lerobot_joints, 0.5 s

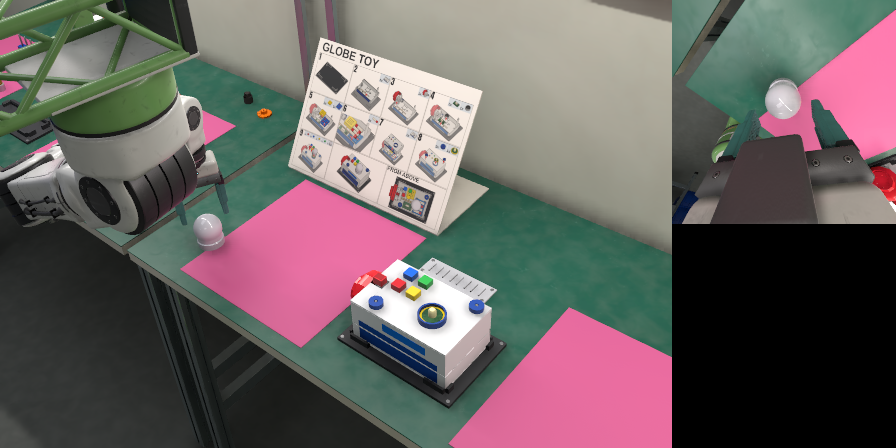R joints -106 63 92 78 -66 -83 -43, 580 433 82, 1 -4 -100, 94 -35 2, 75. Torso joints 535. Base. Camera 84 -771 1068, 43 64 -64, 79 -61 -8
{"j1.pos": -106.4, "j2.pos": 62.7, "j3.pos": 92.1, "j4.pos": 78.0, "j5.pos": -65.9, "j6.pos": -83.3, "j7.pos": -43.2, "grip.pos": 79, "t1.pos": 534.8, "forward.pos": 0.0, "left.pos": 0.0, "turn_left.pos": 0.0}

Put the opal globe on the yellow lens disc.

{"j1.pos": -104.9, "j2.pos": 59.1, "j3.pos": 93.0, "j4.pos": 71.8, "j5.pos": -63.9, "j6.pos": -79.3, "j7.pos": -40.0, "grip.pos": 79, "t1.pos": 535.3, "forward.pos": -0.1, "left.pos": 0.0, "turn_left.pos": 0.0}
